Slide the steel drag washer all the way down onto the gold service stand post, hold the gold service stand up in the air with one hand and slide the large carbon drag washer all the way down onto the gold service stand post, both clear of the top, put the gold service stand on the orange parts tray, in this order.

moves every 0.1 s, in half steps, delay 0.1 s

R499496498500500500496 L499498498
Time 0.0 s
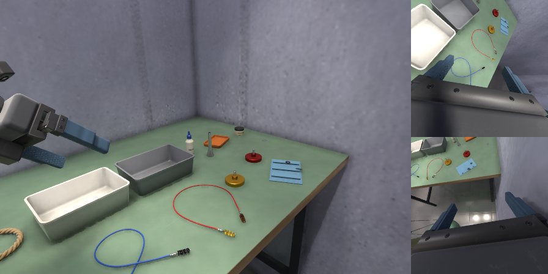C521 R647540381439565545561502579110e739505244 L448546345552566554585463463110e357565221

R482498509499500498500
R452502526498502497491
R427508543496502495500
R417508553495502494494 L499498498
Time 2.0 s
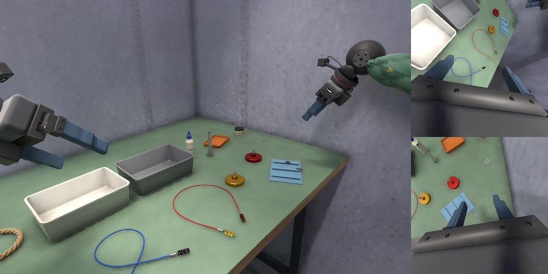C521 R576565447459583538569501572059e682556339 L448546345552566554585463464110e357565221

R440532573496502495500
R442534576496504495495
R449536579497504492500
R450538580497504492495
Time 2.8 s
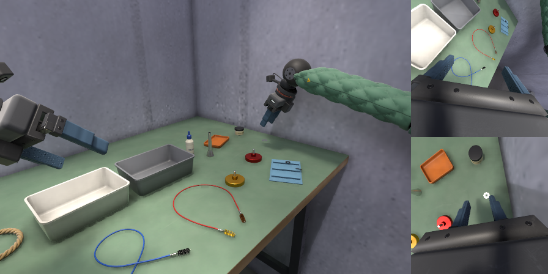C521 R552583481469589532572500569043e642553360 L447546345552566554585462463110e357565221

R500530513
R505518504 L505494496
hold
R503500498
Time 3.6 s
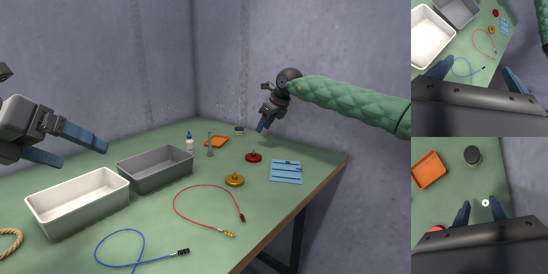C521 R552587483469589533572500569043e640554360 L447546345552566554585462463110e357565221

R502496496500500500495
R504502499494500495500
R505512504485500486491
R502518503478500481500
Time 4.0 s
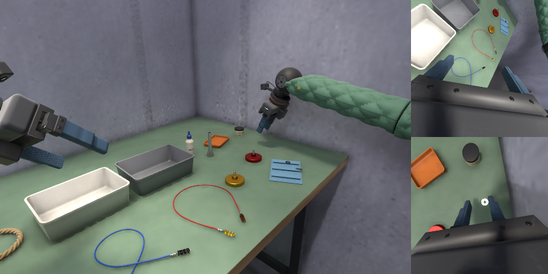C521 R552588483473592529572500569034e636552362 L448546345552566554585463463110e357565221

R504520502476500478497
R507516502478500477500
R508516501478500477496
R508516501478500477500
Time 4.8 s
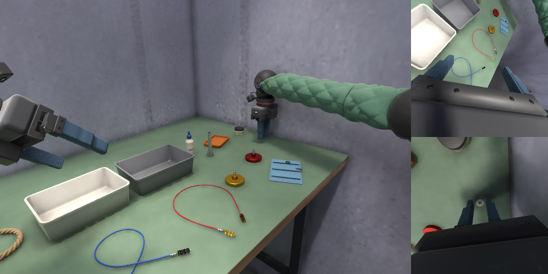C521 R554598484500600500572500569027e607540368 L447546345552566554585462463110e357565221

R508514497
R503506498 L503496498
R500504497
hold
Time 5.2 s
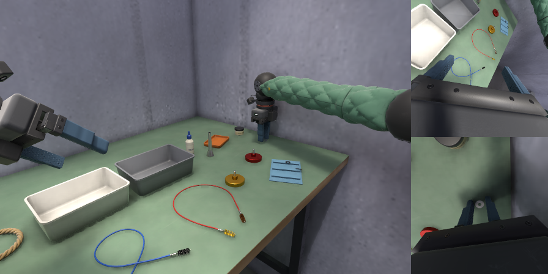C521 R554599485500600500572500569027e606541368 L448546345552566554585463463110e357565221

hold
R500504497500500500491
R500502497
R500500497501500502473
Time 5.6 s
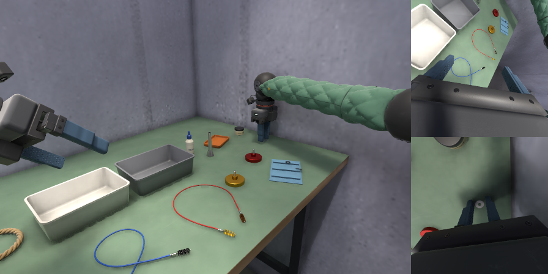C521 R554599485500600500572500569023e605541368 L448546345552566554585463463110e357565221

hold
hold
R500500497505500504500
R500500497509500508500
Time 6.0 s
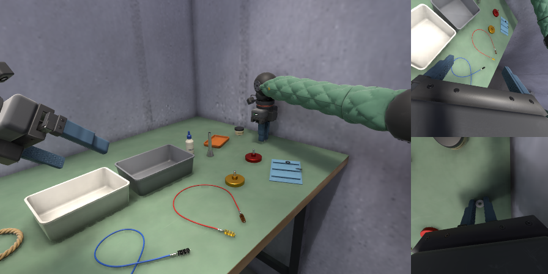C521 R554599485499600501572500569019e608541368 L448546345552566554585462463110e357565221

R502500496512500513500
R502498496516500515500
R502498496519500518500
R502498496519500518500
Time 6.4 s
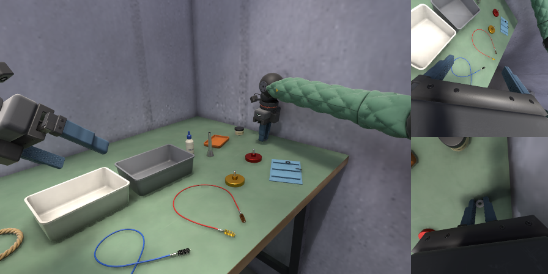C521 R554598484487598514572500569019e621547366 L448546345552566554585463463110e357565221

R502500496512500513500
L500498497
R499500498
hold
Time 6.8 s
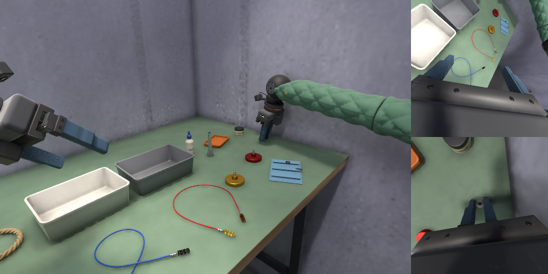C521 R554598484483597518572500569019e627550365 L448546345552566554585462463110e357565221

R502500499501500502508
R503500498510500510500
R503498498520500520500
R505498496525500524500
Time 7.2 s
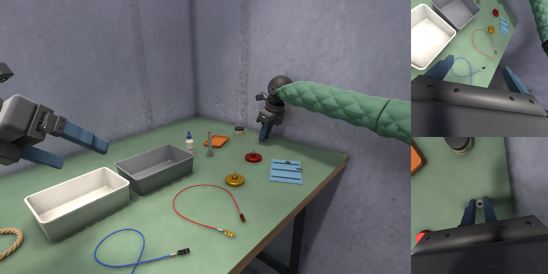C521 R554598484475593527572500569019e633553362 L448546345552566554585463463110e357565221

R503498498526500525500 L503496498
R503498498525500524500
R503496498522500523500
R502488496514500515500 L500498497
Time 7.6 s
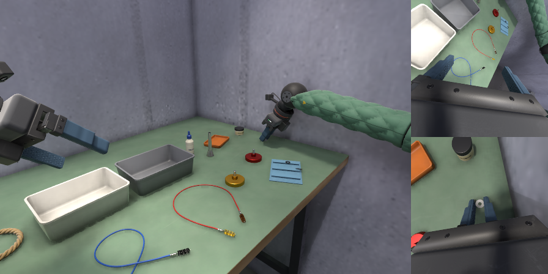C521 R554597484461583541572500569019e645562356 L448546345552566554585463463110e357565221

R502482499
R500484500
R500492497 L500496497
hold
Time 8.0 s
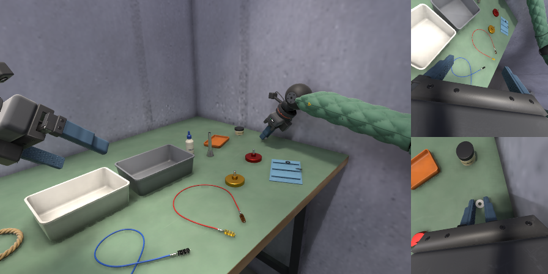C521 R554595484459581542573500569019e647562356 L447546345552566554585462463110e357565221

R503496498
hold
L503498498
R500494497
R502494496
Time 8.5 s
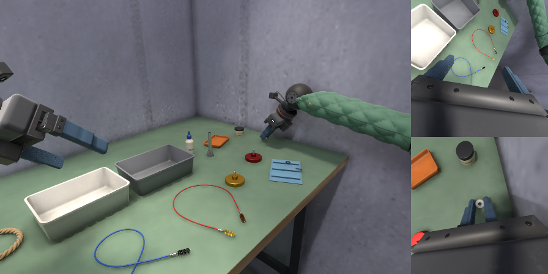C521 R554595484459581542572500569019e647562356 L448546345552566554585463463110e357565221

hold
hold
hold
R502494499 L500494497
R502484499e482494503 L500484497e499486506
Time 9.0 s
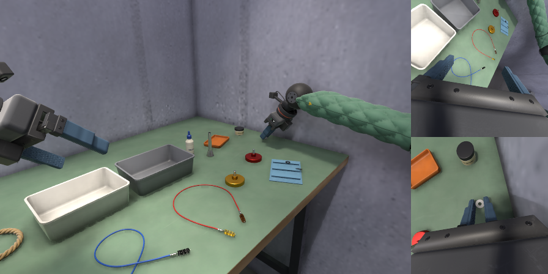C521 R554595484459581542572500569019e647562356 L448546345552566554585463463110e357565221

R500470497e482478503 L502470496e499470506
R502456496e485464504 L502458496e499456506
R503444498e486456505 L502448496e496448508
R503444498e485456506 L503444498e496446511
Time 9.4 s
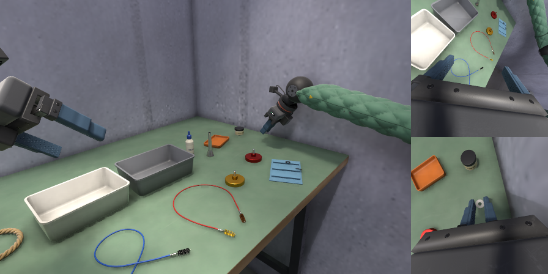C521 R554585484459581542572500569019e647555355 L448536345552566554585463463110e357557221

R502452499e484456505 L502450499e497450510
R502454499e484458505 L502454499e498452507
R502454499e484460505 L502454499e499454506
R500452497e484458505 L502452496e498452507
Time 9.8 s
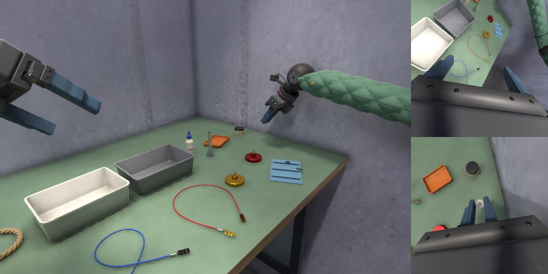C521 R554576484459581542572500569019e647546356 L448528345552566554585462464110e357548222

R500454497e484458505 L502454496e499454506
R503458498e484460505 L502458496e499456506
R503456498e484458505 L503456498e499454506
R503456498e484458505 L503456498e499454506
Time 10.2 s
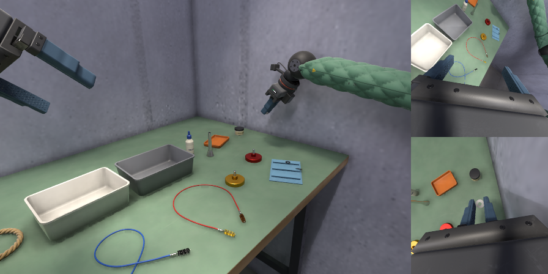C521 R554566484459581542572500569019e647537355 L448518345552566554585462463110e357539222

R502460499e484460505 L502460496e500456503
R502474499e482472503 L500474497e501468502
hold
hold
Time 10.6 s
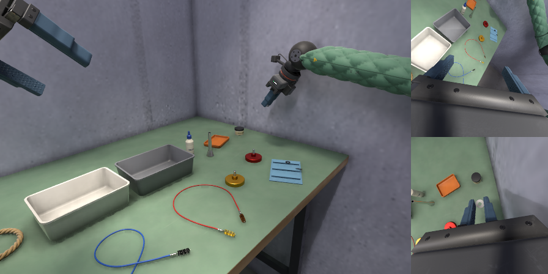C521 R554562484459581542572500569019e647530355 L447514345552566554585462463110e357533221

L503496498
hold
hold
L520506507500500503495
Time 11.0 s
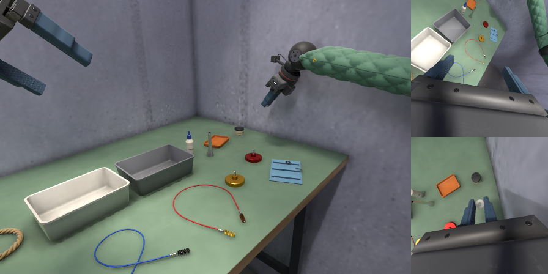C521 R554562484459581542572500569019e647530355 L448514345552566554585463464110e357533221

L537516519e481440534
R503496498 L546520525499500506490e485450549
L548524527499498506500e511520574
L553526530499498506500e534580595
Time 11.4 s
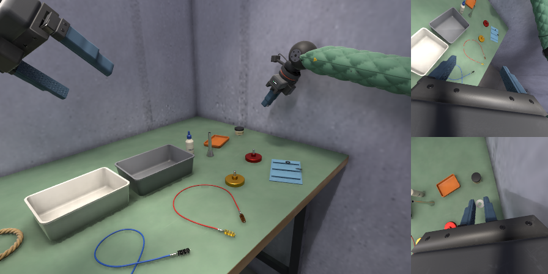C521 R555562484459581542572500569019e647530355 L456518351550568553587465464100e355526230

L555528533498500504494e543586600
L563528537498500507500e548574607
R500496497 L575536543497498510495
L583538547497498510500
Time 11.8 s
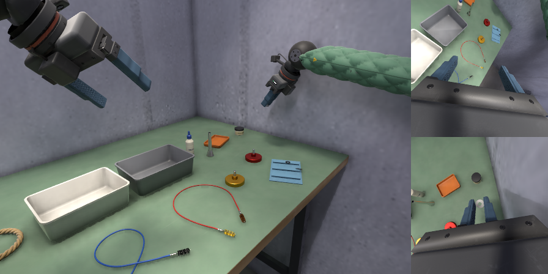C521 R554562484459581542572500569019e647530355 L469526359546572552589469465089e364542252

L586540548499500508494
L585540549499500508500
R502494496 L582540549497498510495
L582540549497498510500
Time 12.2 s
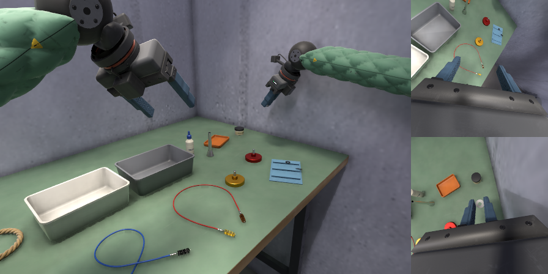C521 R554562484459581542572500569019e647530355 L487535370541576551591474466078e379554274

L582540549499498508494
L585540549499498508500
L581540547497498510495
L582540549496500508500
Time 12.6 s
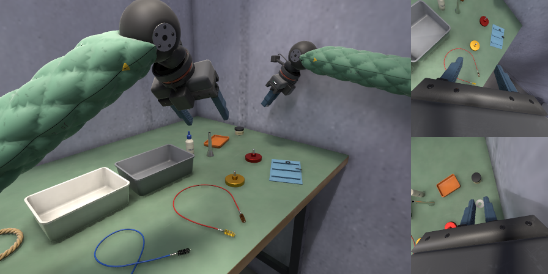C521 R554562484459581542572500569019e647530355 L505545382535579550592479468067e395562291

L580538550498500507494
L582540549499498508500
L582540549497498510495
L579540548497498510500
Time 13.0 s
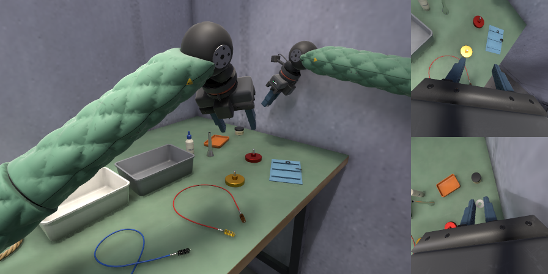C521 R554562484459581542572500569019e647530355 L524555394529583548594485469056e412565305

R500496497 L579540548499498508494
L579540548499500508500
L580540550499500508495
L576538548498498507500
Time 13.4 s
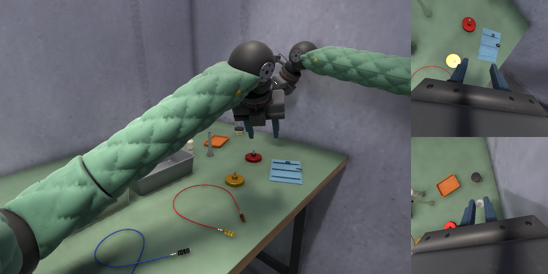C521 R555562484459581542572500569019e647530355 L542565405523586546595491470045e429566316

L578538547498498507494
L578538547499498508500
L577540549497498510495
L576540548497500510500
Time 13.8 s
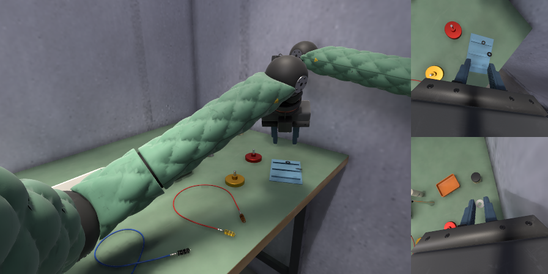C521 R555562484459581542572501569019e647530355 L557573415517588545596496471034e447565326

L571542544498500507500e590496530
L547542529499498506500
L518542511
L498528501
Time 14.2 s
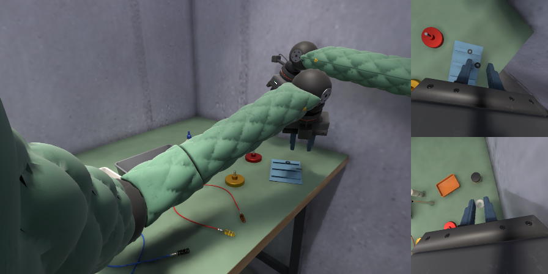C521 R555562484459581542572501569019e647530355 L568584422513589543596500472034e459565329

R498494497502500499500 L496512498500500500497
L499502498
hold
hold
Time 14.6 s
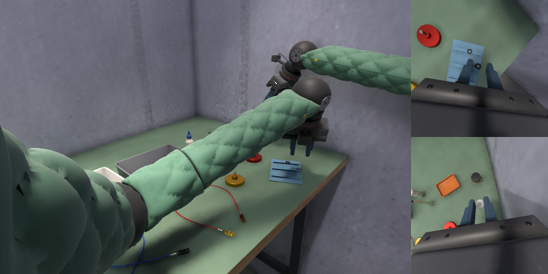C521 R555562484460581543572500569019e648530355 L568585422512589543596500472031e460566329

L499498498
hold
R498496497
L498496497
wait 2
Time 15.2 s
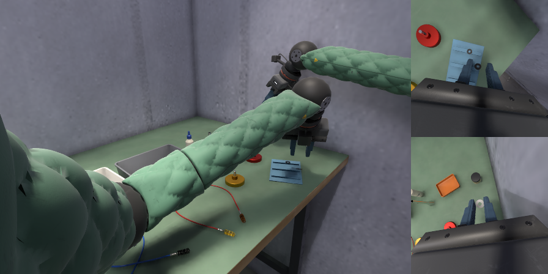C521 R555562484459581543572500569019e648530355 L568585422512589543596500472031e459566329

hold
hold
L498496497
L496494495
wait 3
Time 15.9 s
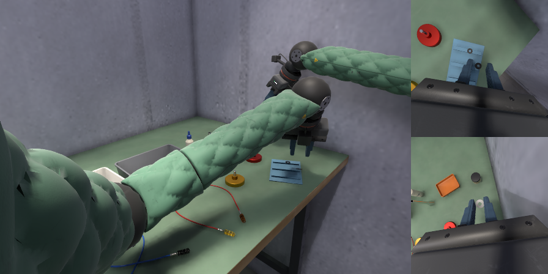C521 R555562484459581543572500569019e648530355 L567585422512589543596500472031e459566329

L500514500485500504500
L501534502470500507497
L502540503464500509500
L501538502467500510500
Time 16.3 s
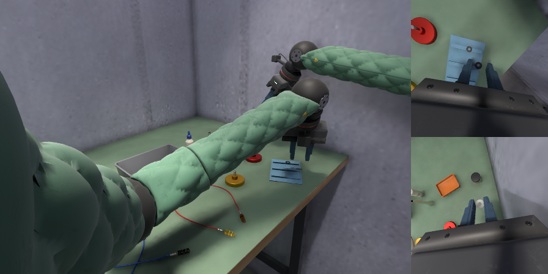C521 R555562484459581543572500569019e648530355 L568592423507597524596500472028e465564332

L500526497479500506500
L496518495
L496510495
R498494497 L496506495
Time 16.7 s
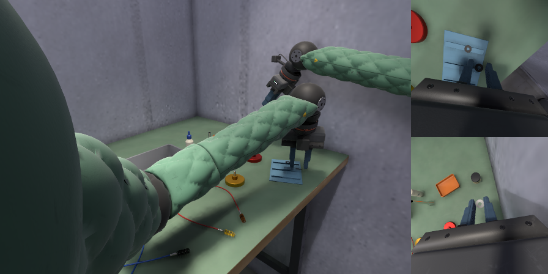C521 R555562484460581543572500569019e648530355 L568597422506598518596500472028e468563332

L499504496
hold
hold
hold
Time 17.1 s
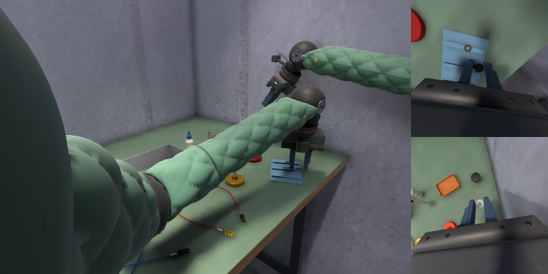C521 R555562484459581543572500569019e648530355 L568598422506598518596500472028e468564332

R498496497
hold
L499496498500500500497
hold
L499496498500500500497
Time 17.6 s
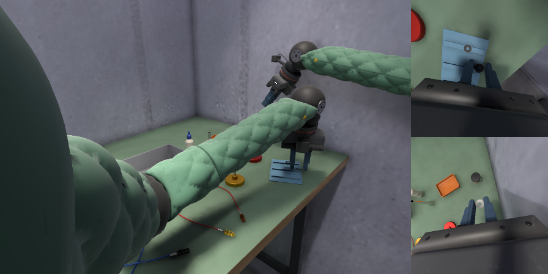C521 R555562484459581543572500569019e648530355 L568597422506598518596500472023e468564332

hold
L499496498500500500497
hold
L498498497500500500497
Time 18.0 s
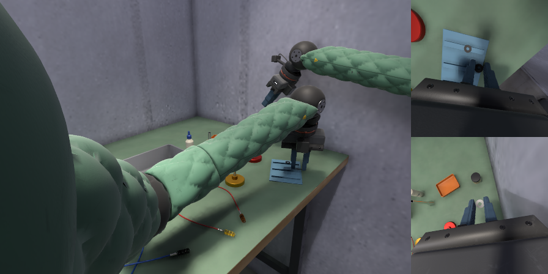C521 R555562484459581543572500569019e648530355 L568597422505598518596500472020e469564332

L498498497
hold
hold
L499490498
L500478500502502499500
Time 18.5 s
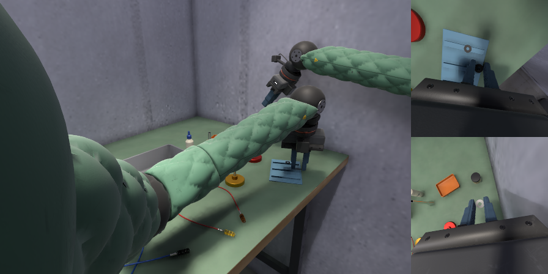C521 R555562484459581543572500569019e648530355 L568597422505598518596500472019e468563332

L500460500503504498500
L499444498505508496500e503486510
L490426493508512497500e487484510
R497496492500498500500 L472416486509516496500e465482507
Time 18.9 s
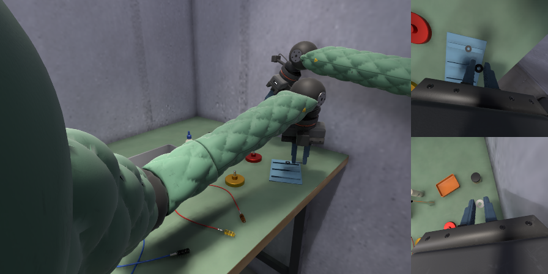C521 R555562484459581543572500569019e648530355 L567586422508597521594499467019e466561334

R486502475499494498500 L444430475508518494500e437492493
R475508454498490497500 L422450463508518494500
R464514429498486497500 L410460457508518494500
R458514414498482497500 L409464456508518494500
